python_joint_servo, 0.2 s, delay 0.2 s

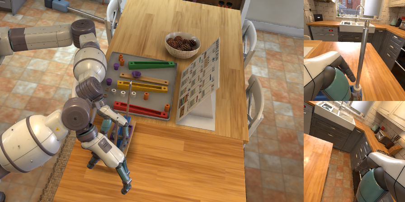R joints 143 66 -73 87 67 -98 43, 777 -554 287, 0 0 -100, 87 -50 0, 119, tips 21 -14 152, 30 130 154, 6 130 155. L joints 134 15 -89 98 58 -63 109, 779 -265 110, 4 -57 -82, -100 -8 0, 20, tips 21 -30 153, 22 -86 155, 9 -55 90. Torso joints 287. Base. Camera 816 -1384 1345, 6 75 -65, 99 3 12
right.servo_j([2.495, 1.144, -1.279, 1.514, 1.168, -1.702, 0.758])
right.gripper.move(0.119)
right.move_thumb(0.021, -0.014, 0.152)
right.move_index(0.030, 0.130, 0.154)
right.move_middle(0.006, 0.130, 0.155)
left.servo_j([2.338, 0.266, -1.549, 1.712, 1.006, -1.098, 1.903])
left.gripper.move(0.020)
left.move_thumb(0.021, -0.030, 0.153)
left.move_index(0.022, -0.086, 0.155)
left.move_middle(0.009, -0.055, 0.090)
torso.move(0.287)
base.move(0.000, 0.000, 0.000)

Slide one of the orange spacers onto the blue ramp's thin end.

right.servo_j([2.497, 1.145, -1.278, 1.514, 1.169, -1.703, 0.757])
left.servo_j([2.398, 0.343, -1.523, 1.829, 1.063, -1.141, 1.921])
left.gripper.move(0.019)
left.move_thumb(0.021, -0.031, 0.153)
left.move_middle(0.009, -0.054, 0.093)
